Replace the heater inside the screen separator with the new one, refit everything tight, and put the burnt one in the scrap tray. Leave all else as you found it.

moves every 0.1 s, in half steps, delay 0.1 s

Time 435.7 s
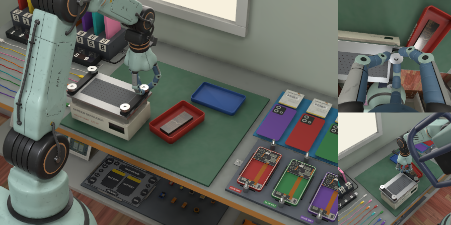C542 R474768583500600500559500419021t500483645i522504646m490513645e438654524

Rt500509496i485495494m510492494
Rt500499500i501500500m500501500
Rt500497500i503501500m498502500
Rt500496499i504502500m497503499
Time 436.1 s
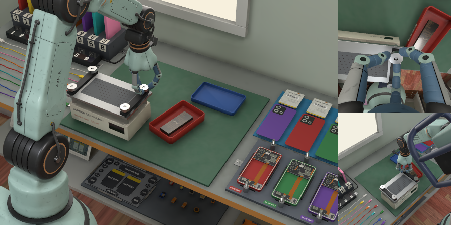C542 R474768583500600500559500419025t500480646i523505647m487513646e438654524

Rt500483499i513511500m484508499
Rt500468499i520517500m470513498
Rt500475501i515515500m471511500
Rt500487501i509510500m484505501
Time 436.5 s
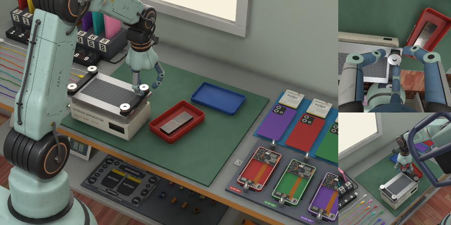C542 R475768584500600500559500419065t500458646i536517647m467522646e438654524

Rt500499501m496501501
R500498500t500501500m501499501
R500486500
R500468500i500501500
